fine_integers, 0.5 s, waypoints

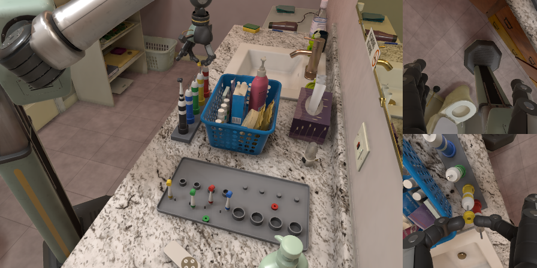R 561 -43 198, -2 1 -100, -44 90 2, 11, tips 0 -16 129, 23 89 140, 0 13 130, -23 93 137. L 301 209 344, 0 0 -100, 0 -100 0, 126, tips 0 76 145, 23 -74 147, 0 -74 147, -23 -74 147. Base. Camera 162 -924 670, 32 70 -64, 91 -42 0
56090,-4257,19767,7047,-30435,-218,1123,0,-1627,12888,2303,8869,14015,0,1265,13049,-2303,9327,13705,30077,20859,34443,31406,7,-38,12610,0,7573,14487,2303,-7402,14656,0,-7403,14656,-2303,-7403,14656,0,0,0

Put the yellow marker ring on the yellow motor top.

56090,-4257,19567,7049,-30462,-270,0,0,-1393,12734,2303,9321,13608,0,861,12845,-2303,9412,13661,30115,20641,34499,31424,-2,-34,12610,0,7573,14486,2303,-7402,14656,0,-7403,14656,-2303,-7403,14656,11,3,1
